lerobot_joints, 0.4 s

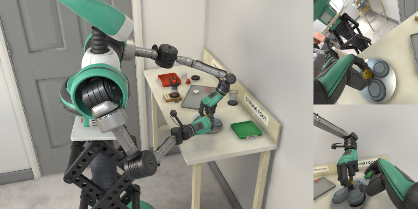R joints 26 20 -69 88 -71 -30 151, 476 126 87, 42 78 -46, 85 -16 50, 21, tips 16 22 124, 15 72 126, 7 44 74, -10 40 66, -21 39 59. L joints 76 18 -94 35 107 -103 -150, 497 207 66, 0 -1 -100, 97 23 0, 25, tips 15 -26 125, 24 -67 126, 6 -66 125, -10 -43 56, -22 -42 51. Torso joints 330. Base. Camera 165 -1260 1020, 4 86 -51, 100 -7 -3
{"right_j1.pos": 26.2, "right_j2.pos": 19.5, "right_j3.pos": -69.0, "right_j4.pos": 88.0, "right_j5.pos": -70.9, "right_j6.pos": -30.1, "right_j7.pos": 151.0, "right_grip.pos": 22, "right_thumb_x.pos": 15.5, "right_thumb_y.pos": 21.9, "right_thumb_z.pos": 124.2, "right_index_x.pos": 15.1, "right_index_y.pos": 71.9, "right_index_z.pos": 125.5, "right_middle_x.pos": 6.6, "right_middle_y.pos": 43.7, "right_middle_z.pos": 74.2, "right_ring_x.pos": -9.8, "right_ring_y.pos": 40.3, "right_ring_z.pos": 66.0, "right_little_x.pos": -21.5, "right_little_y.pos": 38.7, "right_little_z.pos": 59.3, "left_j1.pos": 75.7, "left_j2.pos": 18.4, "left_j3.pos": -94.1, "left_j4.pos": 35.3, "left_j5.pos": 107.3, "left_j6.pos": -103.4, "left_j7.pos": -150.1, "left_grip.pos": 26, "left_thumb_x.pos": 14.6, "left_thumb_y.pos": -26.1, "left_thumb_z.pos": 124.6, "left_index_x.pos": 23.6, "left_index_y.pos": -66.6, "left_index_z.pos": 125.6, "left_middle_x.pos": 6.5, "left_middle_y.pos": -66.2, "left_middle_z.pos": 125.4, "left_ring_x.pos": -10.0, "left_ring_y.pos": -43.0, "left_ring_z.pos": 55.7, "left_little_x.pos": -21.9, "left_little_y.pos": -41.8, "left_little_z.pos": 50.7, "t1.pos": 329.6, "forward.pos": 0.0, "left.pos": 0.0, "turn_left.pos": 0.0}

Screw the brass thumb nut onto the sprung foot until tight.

{"right_j1.pos": 26.2, "right_j2.pos": 19.5, "right_j3.pos": -69.0, "right_j4.pos": 88.0, "right_j5.pos": -70.9, "right_j6.pos": -30.0, "right_j7.pos": 151.0, "right_grip.pos": 22, "right_thumb_x.pos": 15.9, "right_thumb_y.pos": 21.7, "right_thumb_z.pos": 124.2, "right_index_x.pos": 15.0, "right_index_y.pos": 71.8, "right_index_z.pos": 125.5, "right_middle_x.pos": 6.6, "right_middle_y.pos": 43.9, "right_middle_z.pos": 73.9, "right_ring_x.pos": -9.8, "right_ring_y.pos": 40.2, "right_ring_z.pos": 65.2, "right_little_x.pos": -21.3, "right_little_y.pos": 38.6, "right_little_z.pos": 59.2, "left_j1.pos": 75.4, "left_j2.pos": 19.8, "left_j3.pos": -92.9, "left_j4.pos": 36.2, "left_j5.pos": 108.2, "left_j6.pos": -102.5, "left_j7.pos": -146.6, "left_grip.pos": 32, "left_thumb_x.pos": 15.0, "left_thumb_y.pos": -22.7, "left_thumb_z.pos": 124.5, "left_index_x.pos": 23.8, "left_index_y.pos": -69.5, "left_index_z.pos": 125.8, "left_middle_x.pos": 6.0, "left_middle_y.pos": -69.4, "left_middle_z.pos": 125.7, "left_ring_x.pos": -9.9, "left_ring_y.pos": -42.6, "left_ring_z.pos": 55.7, "left_little_x.pos": -21.5, "left_little_y.pos": -41.7, "left_little_z.pos": 50.8, "t1.pos": 329.6, "forward.pos": 0.1, "left.pos": -0.1, "turn_left.pos": 0.0}
